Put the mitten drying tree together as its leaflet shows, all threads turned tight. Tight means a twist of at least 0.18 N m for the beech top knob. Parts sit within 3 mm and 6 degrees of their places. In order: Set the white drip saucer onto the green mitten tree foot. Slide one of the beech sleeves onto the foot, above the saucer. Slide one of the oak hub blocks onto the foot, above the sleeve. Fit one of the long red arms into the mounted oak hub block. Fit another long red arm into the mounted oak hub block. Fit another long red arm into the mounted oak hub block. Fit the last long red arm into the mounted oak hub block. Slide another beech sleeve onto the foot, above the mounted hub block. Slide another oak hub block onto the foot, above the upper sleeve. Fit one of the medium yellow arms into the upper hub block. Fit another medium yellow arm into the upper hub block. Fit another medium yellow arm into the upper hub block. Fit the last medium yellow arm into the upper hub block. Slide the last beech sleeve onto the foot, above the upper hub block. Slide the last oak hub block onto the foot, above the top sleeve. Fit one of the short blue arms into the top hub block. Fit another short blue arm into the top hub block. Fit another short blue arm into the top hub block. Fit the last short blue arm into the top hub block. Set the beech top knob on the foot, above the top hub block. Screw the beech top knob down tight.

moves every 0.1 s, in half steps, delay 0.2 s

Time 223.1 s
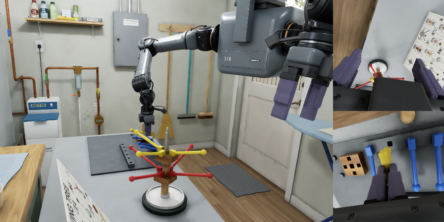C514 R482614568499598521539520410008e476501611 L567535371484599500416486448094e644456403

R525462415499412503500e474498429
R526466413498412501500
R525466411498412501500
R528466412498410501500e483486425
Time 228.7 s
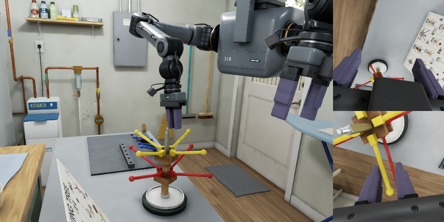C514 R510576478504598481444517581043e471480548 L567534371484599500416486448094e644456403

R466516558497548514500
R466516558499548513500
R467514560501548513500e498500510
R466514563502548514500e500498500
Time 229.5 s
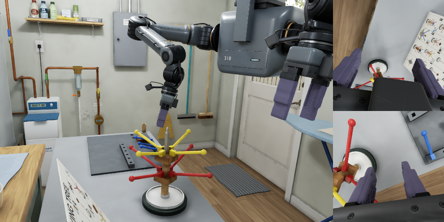C514 R496582503474596489507513599046e470480555 L567535371484599499416486447094e644456403

R468514564507548512500e512478471
R469514565508548509500e511480476
R471514565510548509500e507488482
R471512565511548511500e502502490
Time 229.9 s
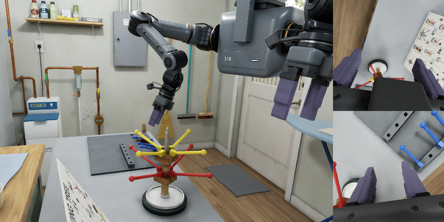C514 R489585517463593505541511591046e472475550 L567534371484599499416486448094e644456403

R473514568513548510500e496510502
R474514572512548508500e500500500
R475514574511548506500e499496507
R474516581513548505500e492508523
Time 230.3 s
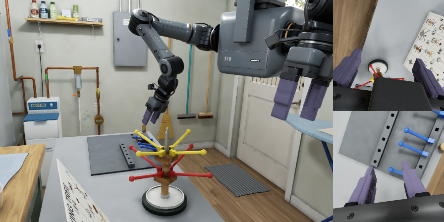C514 R483588532463589527570508571046e472476549 L567534371484599499416486448094e644456403

R476518591515548504500e485518541
R479520598514546503500e483520553
R479522603513546501500e486522563
R480524605512542502500e487524571
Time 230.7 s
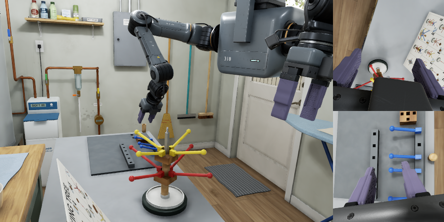C514 R477592553475583550593505537046e469479557 L567534371484599499416486448094e644456403

R483522607511538500500e490532587
R484520605511534500500e494532592
R485522607510532498500e501534589
R486522604508528499500e506528589
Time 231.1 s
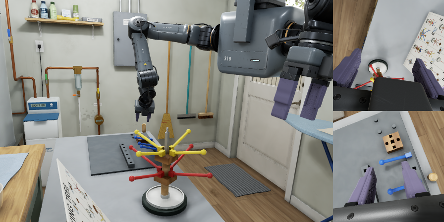C514 R473597574490579560599503511046e467485575 L567534371484599499416486448094e644456403

R488522605506526499500e511528587
R490522604508526499500e515526576
R488522603507526497500e518524568
R488524603506526498500e519522566
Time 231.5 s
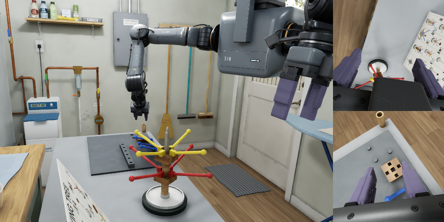C514 R470602597505575566599502489046e469491594 L567534371484599499416486448094e644456403

R488524603506524498500e523528560
R490522602507524497500e523536553
R490524602507524497500e521528539
R492540588506520498500e515540520 L503504501499500498500
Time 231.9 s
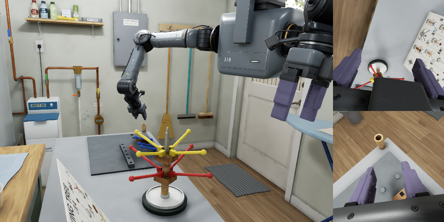C514 R468607620521571567595500470046e474497607 L567534371484599499416486448094e644456403

R498546571504516498500e507544501
R500548541502508499500e506540493
R502540521e502532490
R501524508e502516495
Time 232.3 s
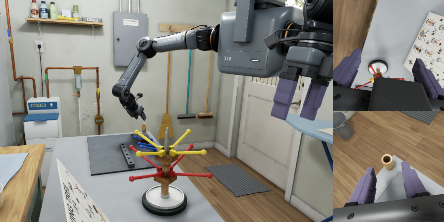C514 R466616638532568566590500457046e476507609 L567534371485599499416486448094e644456403

hold
hold
hold
R507514512
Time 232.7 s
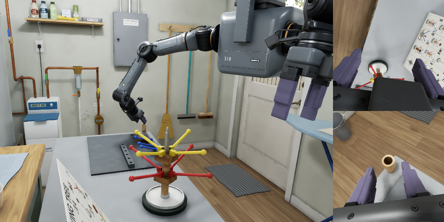C514 R467620640532568566590500456046e476509608 L567534371485599499416486448094e644456403

R513528525e510522509
R517536534e514530512
R518538538e515530511
R516534532
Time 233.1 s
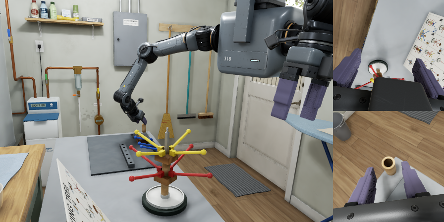C514 R469625645532568566590500456046e478513609 L567534371485599499416486448094e644456403

R513526525
R505514511
hold
R500500500
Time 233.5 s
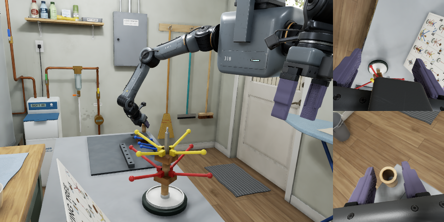C514 R472631650532568566590500457046e480517609 L567534371485599499416486448094e644456403

R500500500500502500460
R500500500500502500460
R500500500500500500460
hold
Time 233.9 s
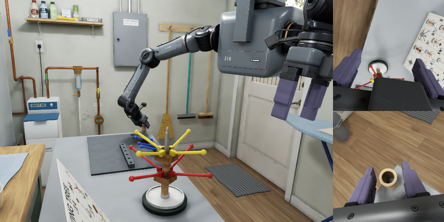C514 R472631650532568566590500456046e480517609 L567534371485599499416486448094e644456403

hold
R500500500500500500466
hold
hold
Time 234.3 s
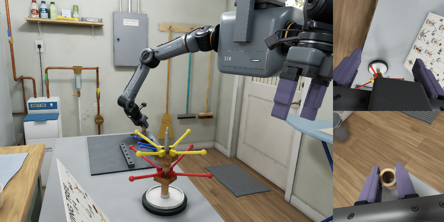C514 R472631650532568566590500456026e480517610 L567534371485599499416486448094e644456403

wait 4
R499480498
R498458496498498501500
R494440487493494499500
R493436468485486496500
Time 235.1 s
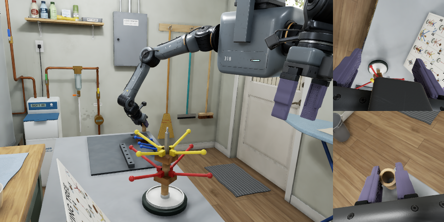C514 R472626650531569566590500457026e480513613 L567534371485599499416486448094e644456403

R486454432474472489500
R482478401462460483500
R481494384458452479500
R481498384460450478500
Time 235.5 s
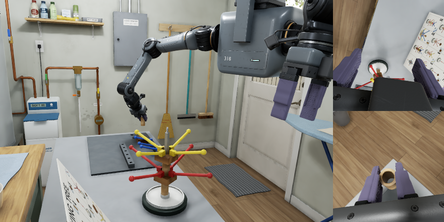C514 R469616636524579557596487477026e483502622 L567534371485599499416486448094e644456403

R483498385462450477500
R485494384464448476500
R488490386465448478500
R490486385465448480500e483490477
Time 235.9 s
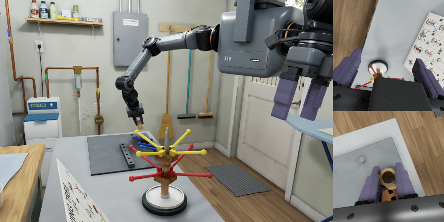C514 R465615607520590539591468527026e482500621 L567534371485599499416486448094e644456403

R493484388465446485500
R495480387466444486500
R499478387466444486500 L500500500
R501474386467444488500
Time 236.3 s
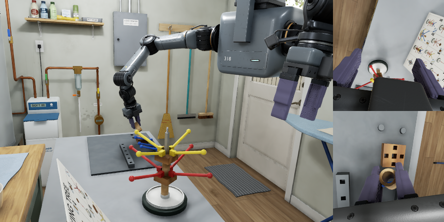C514 R464612585518595525570470565026e479499616 L567534371485599499416486448094e644456403

R505472389466442491500
R507470390466440493500
R509466389465440495500
R514464390465440495500e486488473
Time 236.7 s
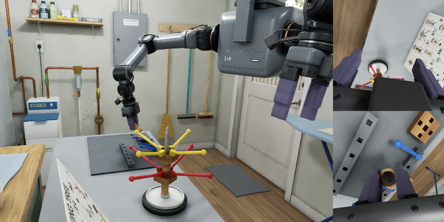C514 R464606560518598508532487594026e476498611 L567534371485599499416486448094e644456403

R517464393466438497500e484486468
R520460394467438499500
R524458398466438502500
R527458399464436502500
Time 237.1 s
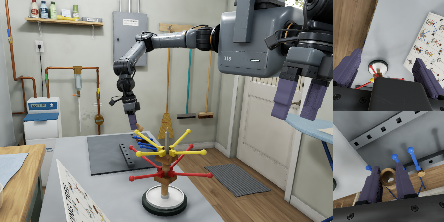C514 R468597536520598492485511598026e473495604 L567535371485599499416487448094e644456403

R531458404465436504500
R533456405466438506500
R536454411465438509500
R537454414465438509500e491486469
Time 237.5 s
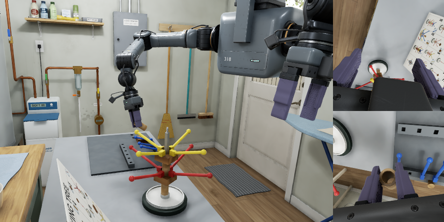C514 R475588515525594477441533573026e470494598 L567534371485599499416486448094e644456403

R540456420465438511500e492484466
R544454425463438511500
R549454431462440514500
R550456435463440516500
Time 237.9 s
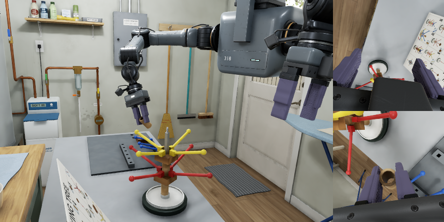C514 R484578496531589466413541527026e469491591 L567534371485599499416486448094e644455403

R550454439464440518500
R554454444464440518500
R556456448461442517500
R557454450461442515500e496490476
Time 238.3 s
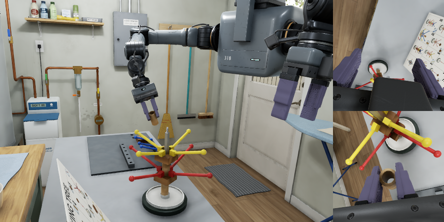C514 R495568483538582458408529474026e468489585 L567534371485599499416486448094e644455403

R555456455461446510500e498486475
R549460462464452507500e498496479
R539470470469464504500e498500486
R530482483478474501500
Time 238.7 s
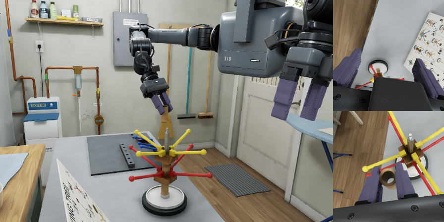C514 R507558473549573453426507434026e467487579 L567534371485599499416486448094e644455403

R515486489488486498500
hold
hold
hold
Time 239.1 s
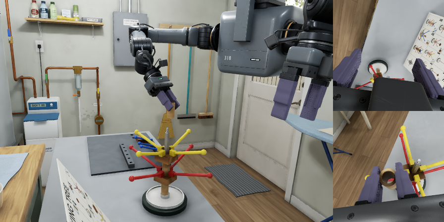C514 R511555470555568452434500425026e467488578 L567534371485599499416486448094e644455403

R497502482
R494502461
R491502439
R489502429
R490508430
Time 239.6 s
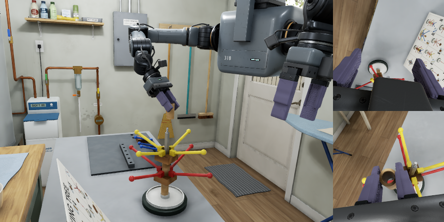C514 R510556464555568452434500425026e467488570 L567534371485599499416486448094e644455403

R493514442
R496522465
R497526488
R497526499
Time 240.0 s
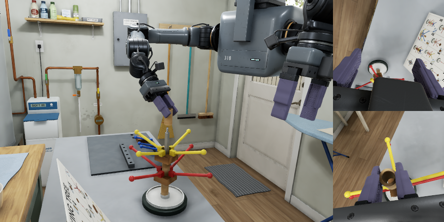C514 R509558450556568452435500424026e469490558 L567534371485599499416486448094e644455403

R500522500
R500518500
R500516500
R500510500
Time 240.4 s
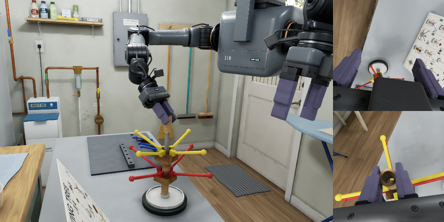C514 R508564450555568452434500425026e469493557 L567534371485599499416486448094e644455403

hold
hold
R500518500
R500538500
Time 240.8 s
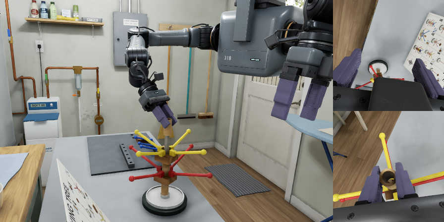C514 R508565450555568452434500425026e469493557 L567534371485599499416486448094e644455403

R503556501
R500562500
R500554500
R500540500
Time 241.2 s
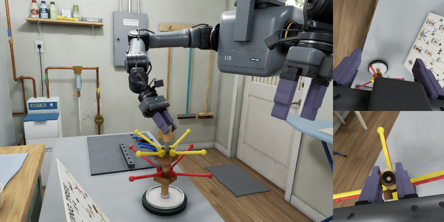C514 R508574450555568452434500425026e470499555 L567534371485599499416486448094e644455403

R500528500
R500520500500500500517
R500510500
hold
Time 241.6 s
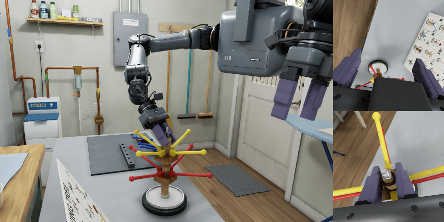C514 R508582450555568452434500425026e471502553 L567534371485599499416486448094e644455403

hold
hold
hold
hold
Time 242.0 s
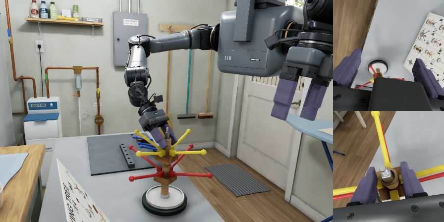C514 R508583450555568452434500425043e471503553 L567534371485599499416486448094e644455403

hold
R487484510
R476468521
R465450530
R463438535
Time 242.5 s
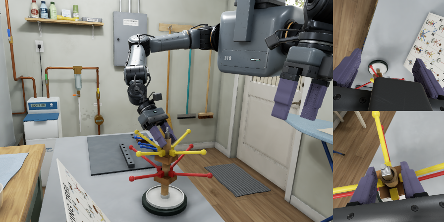C514 R505579453555568452434500425043e470500556 L567534371485599499416486448094e644455403

R456436549
R456450565
R457484582
R460516593
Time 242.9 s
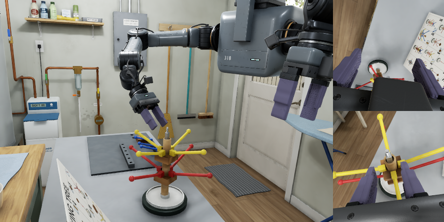C514 R496567463555568452434500425043e467493569 L567534371485599499416486448094e644455403

R461530597
R461532597e505496572
R461532597
R461530597
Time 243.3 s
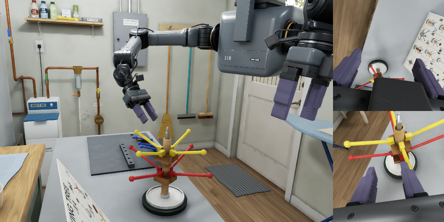C514 R487572484555568452434500425043e468492586 L567534371485599499416486448094e644456403

R460532595
R460534593
R462530590
R467526581
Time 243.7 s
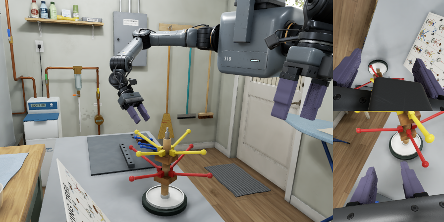C514 R479579505555568452434500425043e471492600 L567534371485599499416486448094e644456403

R473522564
R481516543
R492508521
R499502507
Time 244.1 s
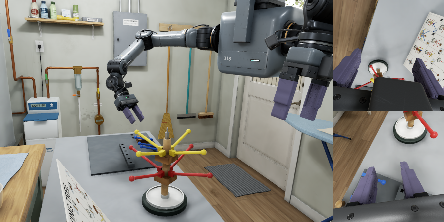C514 R472584520555568452434500425043e474493607 L567534371485599499416486448094e644456403

hold
hold
B498504496
B492515485
B484528471
